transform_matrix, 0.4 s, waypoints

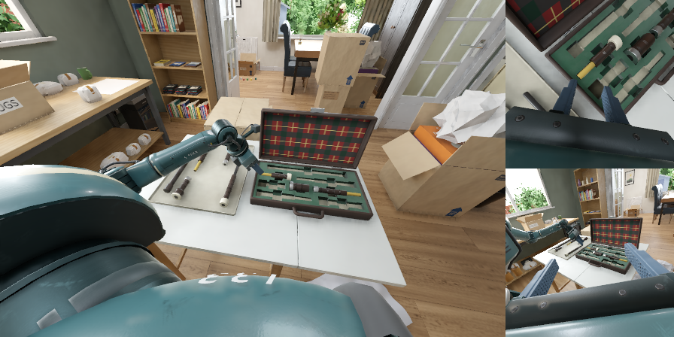R 296 -319 341, 50 86 -7, 86 -50 6, 110. L 523 267 101, 42 -30 -85, -57 -82 0, 42. Base. Head 30 43. Camera 101 42 540, 63 37 -68, 50 -86 0
right matrix: -0.013 0.864 0.504 0.296 0.088 -0.501 0.861 -0.319 0.996 0.055 -0.069 0.341; gripper: 0.110
left matrix: 0.700 -0.574 0.425 0.523 -0.490 -0.819 -0.298 0.267 0.519 0.000 -0.855 0.101; gripper: 0.042
base: 0.000 0.000 0.000
head: 0.526 0.750

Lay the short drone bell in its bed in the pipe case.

left matrix: 0.830 -0.162 0.534 0.483 -0.139 -0.987 -0.083 0.327 0.540 -0.005 -0.842 0.100
head: 0.525 0.750
